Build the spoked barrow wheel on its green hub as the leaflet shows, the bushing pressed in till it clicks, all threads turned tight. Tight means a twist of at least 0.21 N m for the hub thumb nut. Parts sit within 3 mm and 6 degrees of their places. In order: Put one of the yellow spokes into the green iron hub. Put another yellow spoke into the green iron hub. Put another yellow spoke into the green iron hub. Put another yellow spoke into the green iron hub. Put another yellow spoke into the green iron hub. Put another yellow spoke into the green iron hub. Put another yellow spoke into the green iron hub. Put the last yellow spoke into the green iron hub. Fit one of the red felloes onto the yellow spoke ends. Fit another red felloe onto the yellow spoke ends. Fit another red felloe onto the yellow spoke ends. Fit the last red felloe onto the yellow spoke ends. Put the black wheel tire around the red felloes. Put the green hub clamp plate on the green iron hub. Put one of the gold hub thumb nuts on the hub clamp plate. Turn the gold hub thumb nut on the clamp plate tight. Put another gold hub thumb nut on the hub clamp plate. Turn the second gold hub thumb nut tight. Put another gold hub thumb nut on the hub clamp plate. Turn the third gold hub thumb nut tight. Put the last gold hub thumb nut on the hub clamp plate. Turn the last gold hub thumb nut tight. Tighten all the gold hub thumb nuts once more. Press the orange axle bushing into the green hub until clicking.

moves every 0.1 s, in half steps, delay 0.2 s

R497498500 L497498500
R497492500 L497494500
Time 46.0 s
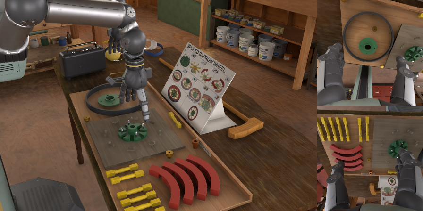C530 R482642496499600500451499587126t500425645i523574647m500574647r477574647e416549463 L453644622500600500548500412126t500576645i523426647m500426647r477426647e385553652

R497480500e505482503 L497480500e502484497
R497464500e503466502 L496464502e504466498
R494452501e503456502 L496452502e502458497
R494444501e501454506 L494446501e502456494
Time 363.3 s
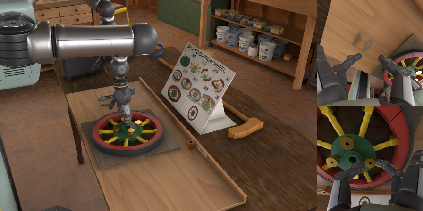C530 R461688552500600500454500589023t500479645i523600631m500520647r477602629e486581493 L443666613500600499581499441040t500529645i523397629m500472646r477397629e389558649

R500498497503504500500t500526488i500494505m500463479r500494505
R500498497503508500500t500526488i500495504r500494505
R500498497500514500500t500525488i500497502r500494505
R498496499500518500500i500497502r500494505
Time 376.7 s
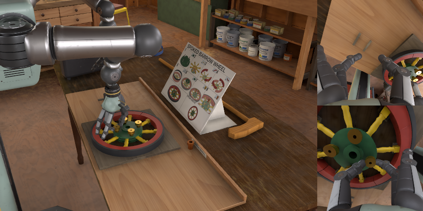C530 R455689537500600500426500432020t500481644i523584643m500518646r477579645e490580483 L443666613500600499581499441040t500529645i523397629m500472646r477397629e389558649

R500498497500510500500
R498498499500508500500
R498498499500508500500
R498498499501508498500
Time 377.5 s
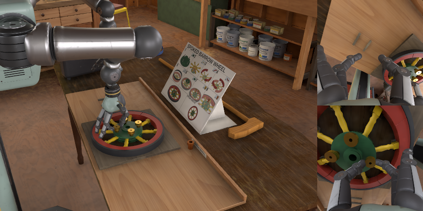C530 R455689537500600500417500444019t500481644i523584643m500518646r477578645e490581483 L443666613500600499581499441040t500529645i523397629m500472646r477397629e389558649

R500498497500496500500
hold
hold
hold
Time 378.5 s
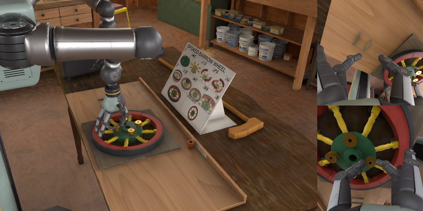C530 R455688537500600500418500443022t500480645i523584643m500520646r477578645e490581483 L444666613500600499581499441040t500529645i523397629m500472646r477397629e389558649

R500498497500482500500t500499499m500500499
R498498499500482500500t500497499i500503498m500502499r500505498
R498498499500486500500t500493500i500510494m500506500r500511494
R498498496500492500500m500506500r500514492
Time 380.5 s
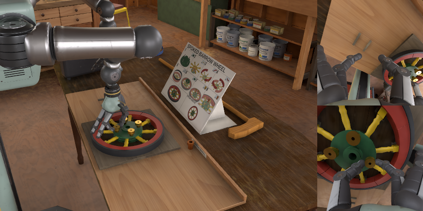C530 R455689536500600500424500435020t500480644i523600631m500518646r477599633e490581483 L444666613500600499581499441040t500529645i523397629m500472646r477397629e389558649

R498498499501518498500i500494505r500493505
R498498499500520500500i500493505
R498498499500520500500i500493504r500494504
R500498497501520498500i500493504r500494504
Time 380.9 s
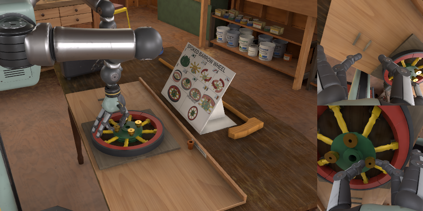C530 R455689536500600500416500446019t500481644i523593637m500518646r477591638e490582482 L443666613500600499581499441040t500529645i523397629m500472646r477397629e389558649

R500498497503516500500i500493504
R500498497502510501500i500493504
R500498497500496500500i500493504
hold
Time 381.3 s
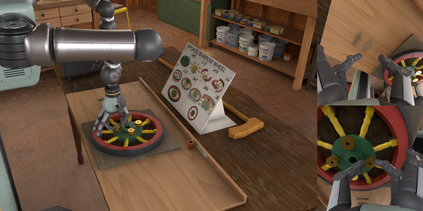C530 R455689536500600500411500454020t500480644i523584642m500518646r477586642e490582481 L443666613500600499581499441040t500529645i523397629m500472646r477397629e389558649

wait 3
Rt500513495m500480492
R498496499t500499500m500499500
R498494499m500501500
R498492499
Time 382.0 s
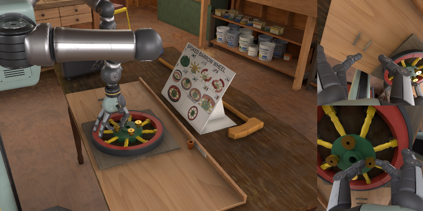C530 R455689536500600500413500451020t500480644i523580645m500518646r477585642e490582482 L443666613500600499581499441040t500529645i523397629m500472646r477397629e389558649

R500486497t500500499
R498480496t500499500m500500499
R498474496t500495500i500502499m500504500r500501499
R500474497500502500500t500493500i500512493m500507500r500509494
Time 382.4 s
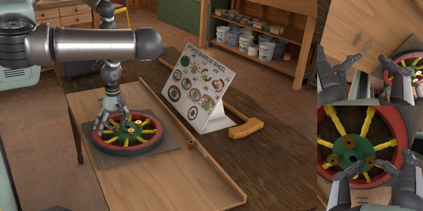C530 R455686536500600500412500452024t500479644i523580645m500520646r477585642e490580481 L444666613500600499581499441040t500529645i523397629m500472646r477397629e389558649

R506482502500514500500t500494501i500514492r500513491
R514492505500532500500t500496501i500513491r500513490
R526498509501554498500i500512491m500502501
R536498511501574498500t500498500i500510492r500504496e501490498
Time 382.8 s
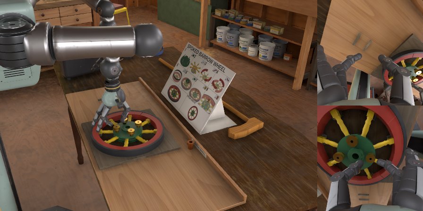C530 R456682537500600500409500459035t500473644i523591639m500526646r477594636e490579481 L443666613500600499581499441040t500529645i523397629m500472646r477397629e389558649

R543498516503588500500e499486504
R548496519503596500500t500499500e500498500
R546498518503598500500e501510496
R547500516504598498500i500501499
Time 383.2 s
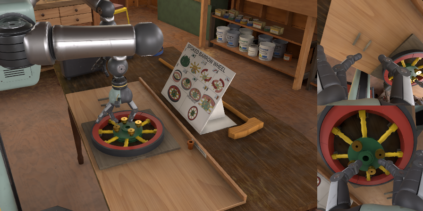C530 R465682540500600500401500515038t500471645i523601630m500527647r477596635e490578480 L444666613500600499581499441040t500529645i523397629m500472646r477397629e389558649

R541508515504586498500
R531520512503568500500
R520526507503544500500
R510526503501526498500
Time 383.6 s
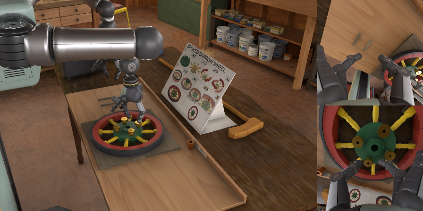C530 R474684544500600500433500574039t500471645i523602629m500527647r477596635e490582480 L444666613500600499581499441040t500529645i523397629m500472646r477397629e389558649

R503516500
R498506499
hold
hold
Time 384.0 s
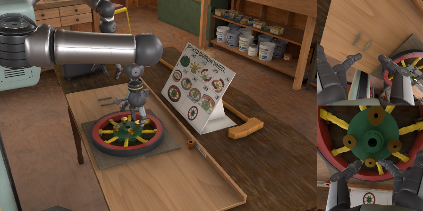C530 R477688545501600500447501585039t500471645i523602629m500527647r477596635e490585481 L444666613500600499581499441040t500529645i523397629m500472646r477397629e389558649

hold
R501500498t500503500m500496500r500507494
R501502498500502503500t500505500m500494500
Rr500506495
Rt500505500m500494500
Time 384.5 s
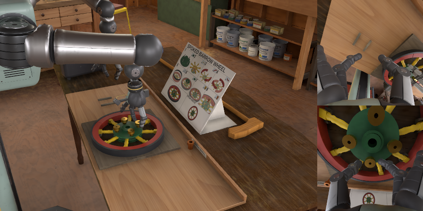C530 R477689545500600500447500585036t500472645i523602629m500526647r477598633e490586480 L443666613500600499581499441040t500529645i523397629m500472646r477397629e389558649

Rt500505500m500494500
Rt500505500m500494500
Rt500505500m500499499
Rt500505499m500491497
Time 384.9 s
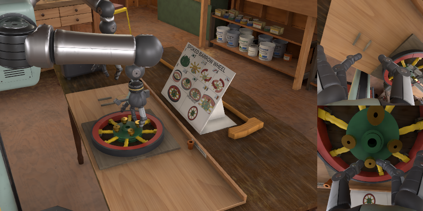C530 R477689545499600500447500585025t500477645i523602629m500520647r477602629e490586480 L443666613500600499581499441040t500529645i523397629m500472646r477397629e389558649

R500500497501502498500t500514494i500495504m500476489r500497502
Rt500523489i500494505m500463480r500494505
R498498499500504500500t500525488i500494505m500461477r500494505
R498498499500508500500i500494505m500461478r500494505
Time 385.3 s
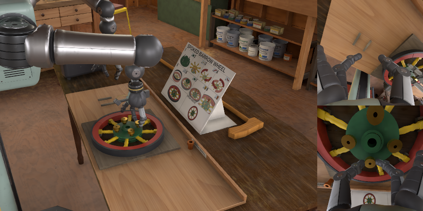C530 R477689545500600500448500585021t500480644i523599632m500518646r477600632e490586480 L443666613500600499581499441040t500529645i523397629m500472646r477397629e389558649

R498498499500514500500i500494505r500494505
R498496499500520500500i500493505r500493505
R498496499500522500500i500493504r500493505
R500498500501520498500i500494504r500496503
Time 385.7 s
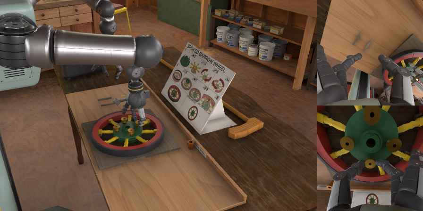C530 R477689545500600500456500590021t500480644i523593637m500518646r477593637e490587480 L444666613500600499581499441040t500529645i523397629m500472646r477397629e389558649

R501498498501520498500i500493504r500496502
R503496500501522498500i500493504r500498501e500498500
R504498498501522498500i500496502e501486506
R506498499501520498500i500497502m500463479r500497502e501476508
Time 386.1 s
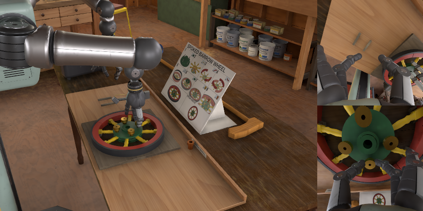C530 R476689545499600500470500595019t500480644i523584642m500517646r477587641e490588480 L443665613500600499581499441040t500529645i523397629m500472646r477397629e389558649

R507496497501520498500i500497501r500496502
R507496497501522498500
R507496497500522500500
R507496497500522500500i500498501r500498501
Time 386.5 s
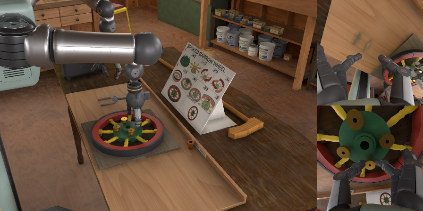C530 R476689545499600500483500599019t500480644i523580644m500517646r477583643e490585481 L443666613500600499581499441040t500529645i523397629m500472646r477397629e389558649

R507498497501522498500
R507498497500522497500r500497501
R504496498500520497500
R502496497501520498500
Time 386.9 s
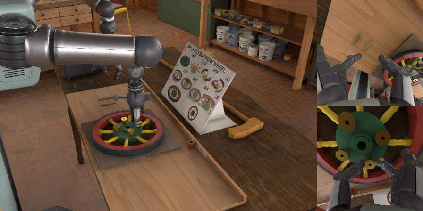C530 R476689545499600500498500600019t500480644i523578645m500517646r477581644e490586480 L443666613500600499581499441040t500529645i523397629m500472646r477397629e389558649

R502498497501522498500r500498501
R502498497500522500500
R502498497500520500500
R500498497500520500500e500490507
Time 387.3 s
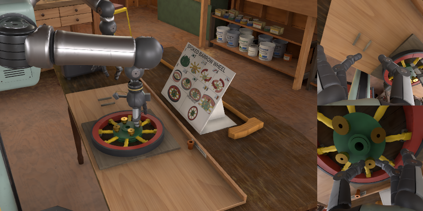C530 R477689545500600500513500599019t500480644i523578645m500517646r477579645e490588480 L444666613500600499581499441040t500529645i523397629m500472646r477397629e389558649

R500498497500516500500
R500498497500512500500e500490507
R500498497500510500500
R498498496500510500500
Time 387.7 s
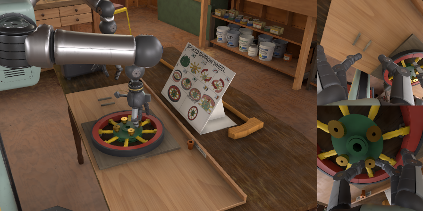C530 R477689546499600500523500597020t500480644i523578645m500517646r477578645e490586480 L444666613500600499581499441040t500529645i523397629m500472646r477397629e389558649

R498498496500510500500
R498498496500510500500
R500498497500510500500
R500498497498510499500
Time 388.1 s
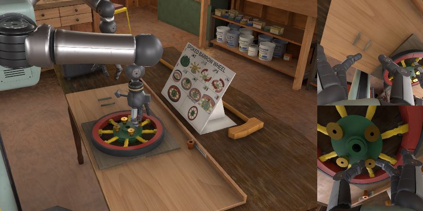C530 R477689545499600500527500596020t500480644i523578645m500518646r477578645e490586480 L444666613500600499581499441040t500529645i523397629m500472646r477397629e389558649

R500498497500510497500
R500498497501510498500
R500498497500510500500
R501498496500510500500
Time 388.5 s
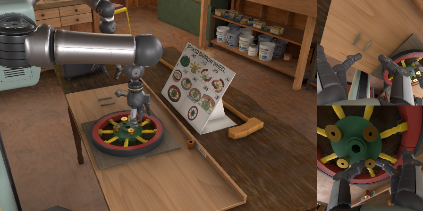C530 R477689546500600500532500595020t500480644i523578645m500518646r477578645e490586480 L443666613500600499581499441040t500529645i523397629m500472646r477397629e389558649

R501498496500516500500
R502498497500520500500e499498504
R503498495500522500500
R505498493500522500500
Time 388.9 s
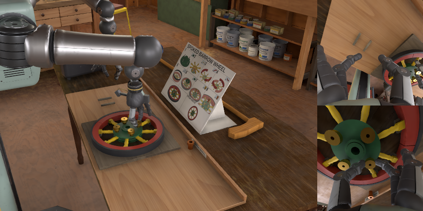C530 R476689546499600500541500591019t500480644i523578645m500517646r477578645e490586480 L443666613500600499581499441040t500529645i523397629m500472646r477397629e389558649

R505498493501520498500
R505498493500520497500
R506498492498522499500
R506498492498520499500
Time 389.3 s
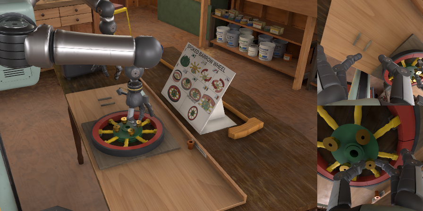C530 R476689546500600501554500584018t500481644i523578645m500517646r477578645e490587480 L443666613500600499581499441040t500529645i523397629m500472646r477397629e389558649

hold
R507498490498506499500
hold
hold
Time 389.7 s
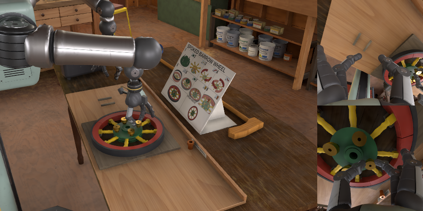C530 R476689546499600500560500580018t500481644i523578645m500517646r477578645e489588480 L443666613500600499581499441040t500529645i523397629m500472646r477397629e389558649

R507496490t500512496m500480492
Rt500499500m500499500
R507494490m500501500
R507490490
R503486495t500500499m500499499e502486501
R500480497t500499500e502476504
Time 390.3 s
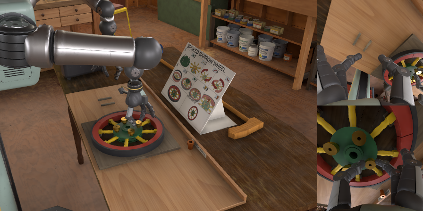C530 R477688545500600500561501579023t500479644i523578645m500520647r477578645e490587480 L444666613500600499581499441040t500529645i523397629m500472646r477397629e389558649

R497474498t500495500i500502499m500503499r500502499e503466507
R497470498t500493501i500513493m500507500r500513493e503466500
R506466495500496500500i500514492r500518489
R521466488500490500500i500514492r500518488
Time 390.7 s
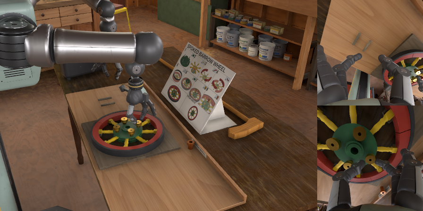C530 R477684545500600500561500579026t500477644i523579645m500521646r477579645e490581480 L444666612500600499581499441040t500529645i523397629m500472646r477397629e389558649

R545468475500480500500i500512491r500513491e506484467
R571470462500472500500i500511492r500509493e508486454
R592480453499462502500i500505496e508478454
R607492446499454502500
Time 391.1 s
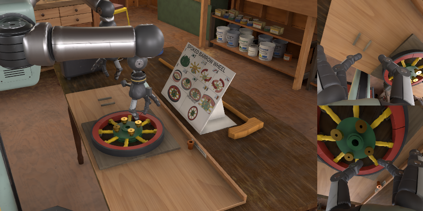C530 R484677542500600500552500585036t500473645i523596635m500526647r477599632e492577473 L443666613500600499581499441040t500529645i523397629m500472646r477397629e389558649

R611496447499452502500i500504496
R610498445497452500500
R607506446498454499500i500503497
R600518449500456500500
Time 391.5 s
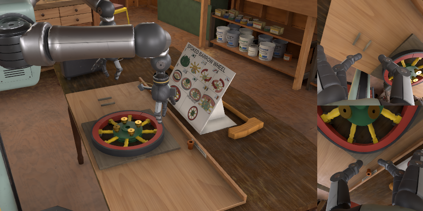C530 R508676531499600500521500598036t500473645i523599632m500526647r477602630e492572466 L444666612500600499581499441040t500529645i523397629m500472646r477397629e389558649

R581536459500464500500
R556548473500474500500e500522527
R528550485498486499500
R508542496
